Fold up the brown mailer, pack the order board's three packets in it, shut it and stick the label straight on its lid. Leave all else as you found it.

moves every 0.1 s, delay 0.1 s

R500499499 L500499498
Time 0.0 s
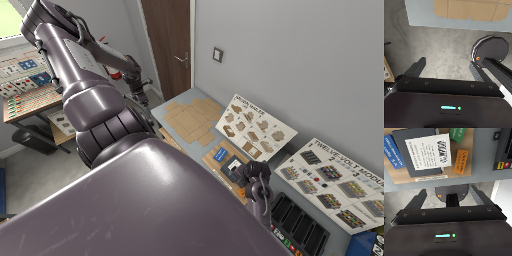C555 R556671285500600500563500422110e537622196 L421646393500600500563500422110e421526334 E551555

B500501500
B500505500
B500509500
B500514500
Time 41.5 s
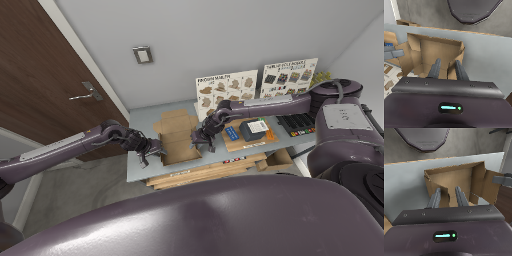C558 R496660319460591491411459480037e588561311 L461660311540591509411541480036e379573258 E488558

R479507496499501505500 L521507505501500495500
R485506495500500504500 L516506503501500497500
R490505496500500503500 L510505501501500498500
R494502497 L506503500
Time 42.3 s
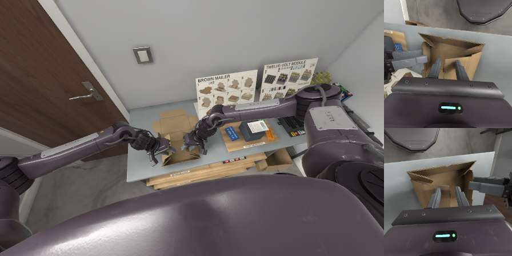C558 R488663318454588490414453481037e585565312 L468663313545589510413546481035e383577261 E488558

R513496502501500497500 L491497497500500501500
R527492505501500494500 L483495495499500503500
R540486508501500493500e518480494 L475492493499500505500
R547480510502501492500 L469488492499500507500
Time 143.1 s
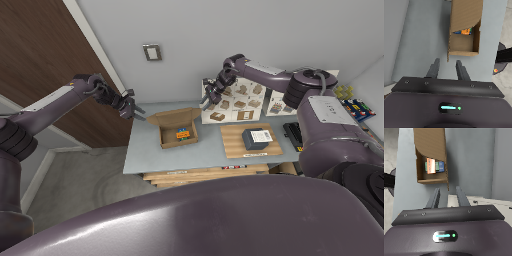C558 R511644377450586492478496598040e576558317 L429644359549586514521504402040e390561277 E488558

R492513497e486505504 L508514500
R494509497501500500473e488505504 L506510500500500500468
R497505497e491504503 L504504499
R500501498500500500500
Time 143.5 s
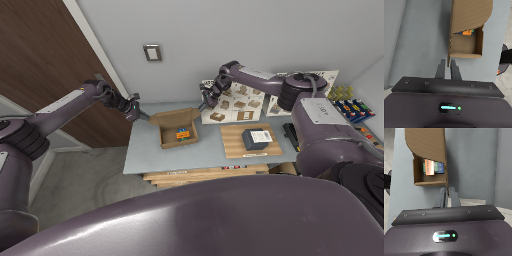C558 R507650376450586492478496597005e573561317 L433650360549586514521503402005e393564279 E488558

hold
R500500498500501500500 L501500498500499500500
R501500496501506500500 L501500496500495500500
R501500493501511500500 L502501494501491501500
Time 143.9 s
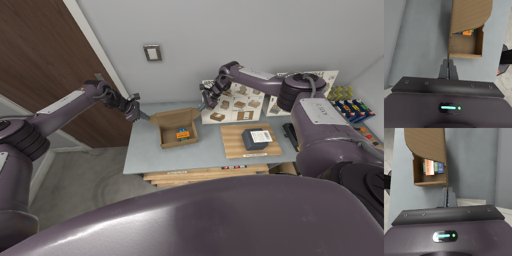C558 R507650376450586493480496598002e573561317 L433650360548586514523504403002e393564279 E488558

R501501489502517500500 L503501491502485501500
R501501487502522500500 L504501488502479501500
R500501485502526501500 L506502487502474500500
R498501485502528501500 L508502487502471500500
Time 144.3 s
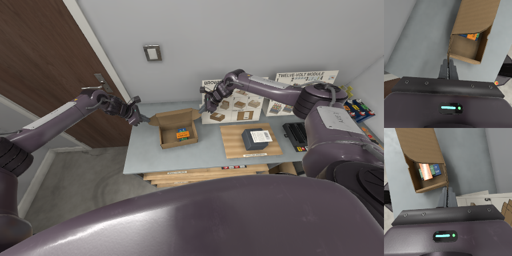C558 R508650372450586510508493599002e585565311 L434650357542586529547507412002e385568269 E488558

R497502484501530501500 L509502487501469499500
R495502484501532502500e511509489 L510502488501468499500
R493503485501532502500e505509493 L512503489502468499500e499510492
R492503486501531502500e497512497 L512503490502468498500
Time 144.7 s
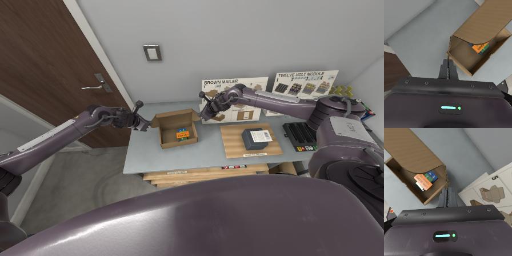C558 R506650366458584534552492585002e595569303 L438651352525584548582508443002e379573259 E488558

R491503487500531503500e492514500 L513503492501468497500
R490503489500531504500e485517503 L513504494501469497500
R489504490500530504500e480519505 L513504496502470496500
R489504491499529504500e476520506 L512504497501471496500
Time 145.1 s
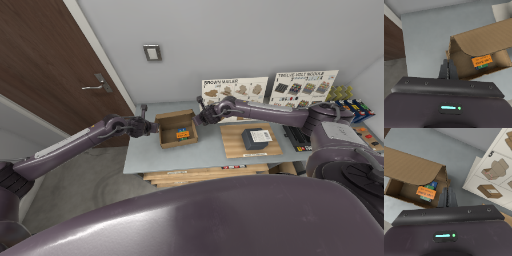C558 R502651362474581552586495551002e594575302 L443652349503582558599505488002e382579259 E488558

R490503493499526504500e475521505 L511504498501474496500
R491504494500521504500e478519503 L509504498502478496500
R496507493503512503500e491509500 L505507495504488498500
R500511490506502502500e504496500 L502510491507497501500
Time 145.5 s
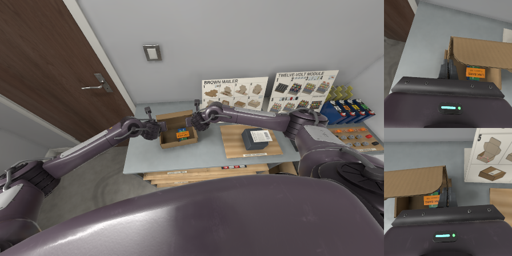C558 R498652359489579561599501517002e585583304 L448652348486579560597499524002e390587262 E488558

R502514488508498502500 L501513489508501502500
R502515488509499502500 L502515489509501502500
R501516490508499502500 L501515490509501501500
R501516491508499502500 L501516491509501501500
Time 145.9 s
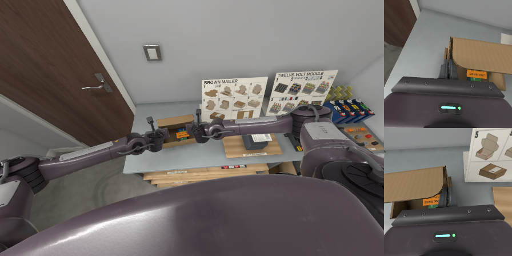C558 R499656355486569571599502517002e587579306 L449657345484569570597498524002e387582264 E488558

R501516492508499502500 L501515492508500502500
R501514494507499501500 L500514494507500502500
R501511496505499500500 L499510496505501501500
R501508498503499500500 L499508497503501501500
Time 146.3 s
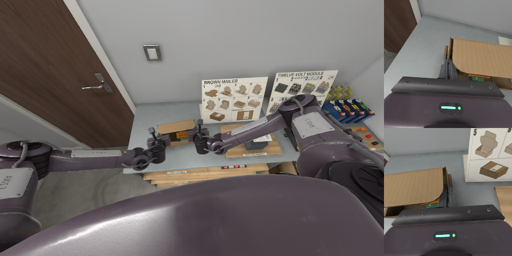C558 R500661352484558580598503517002e577574313 L449662341483558580597497523002e392575275 E488558

R501506499
hold
hold
L498502500499500500516
hold
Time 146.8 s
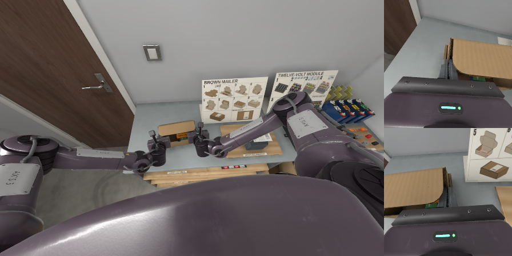C558 R500662352484556581598503518002e576574313 L450663341483556581597497523002e394575276 E488558

hold
hold
hold
hold
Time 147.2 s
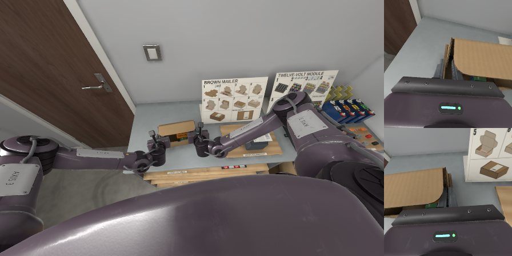C558 R500662351484556581598503518002e576574313 L449663341482557580597498523018e394575276 E488558

L501499498
L501495494
L501491488
L500489484
